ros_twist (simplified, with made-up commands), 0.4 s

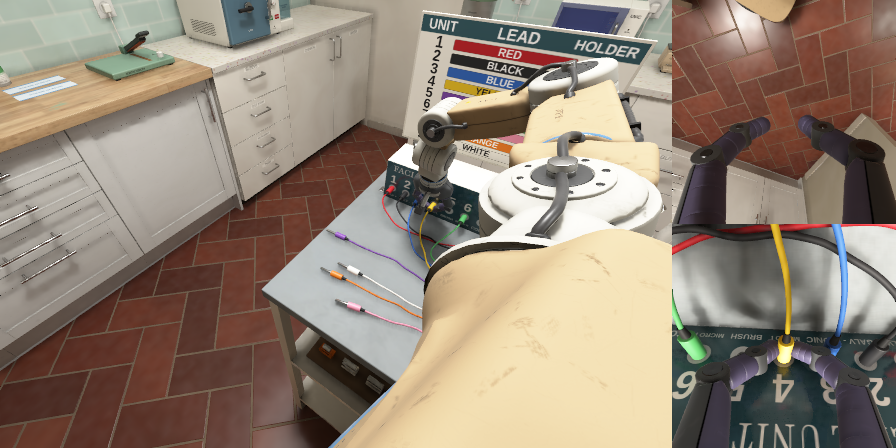R 217 -730 46, 0 -45 -90, 100 1 0, 7, tips 0 -11 145, 0 13 145. L 325 295 187, 8 5 -100, -51 86 0, 25, tips 0 21 146, 0 -20 147. Base. Head -55 44. Camera 64 -66 590, 41 -59 -69, -82 -57 0

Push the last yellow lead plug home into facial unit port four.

right_twist: {linear: {x: 0.001, y: 0.018, z: -0.001}, angular: {x: 0.00, y: 0.00, z: 0.00}}
right_gripper: {position: 0.000}
right_thumb: {thumb_x: 0.000, thumb_y: 0.000, thumb_z: 0.000}
right_index: {index_x: 0.000, index_y: 0.000, index_z: 0.000}
left_twist: {linear: {x: 0.001, y: -0.005, z: 0.001}, angular: {x: 0.00, y: 0.00, z: 0.00}}
left_gripper: {position: 0.025}
left_thumb: {thumb_x: 0.000, thumb_y: 0.000, thumb_z: 0.000}
left_index: {index_x: 0.000, index_y: 0.000, index_z: 0.000}
cmd_vel: {linear: {x: 0.000, y: 0.000}, angular: {z: 0.000}}
head: {pan: 0.00, tilt: 0.00}
